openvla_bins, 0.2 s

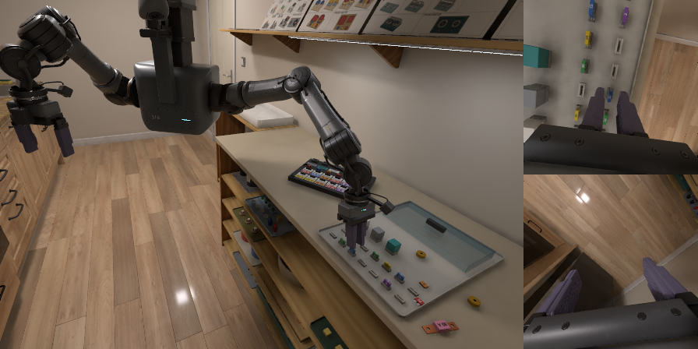R -549 -66 685, -5 88 47, 99 11 -9, 94. L 270 193 763, 7 96 27, -89 18 -42, 22. Base. Camera 572, 5 -88 -47

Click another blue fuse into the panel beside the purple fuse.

128 128 128 128 128 128 255 128 129 128 128 129 129 60 128 128 128
